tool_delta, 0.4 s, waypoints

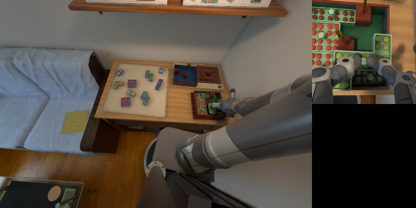R 454 663 328, 9 86 49, 100 -5 -8, 7, tips 0 -17 175, 30 94 177, 0 14 177, -30 94 176. Base. Camera 788, 0 89 45, 100 0 0

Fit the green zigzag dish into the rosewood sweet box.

R498501505501500498493t500521490i500500500m500469483r500500500 B500500500
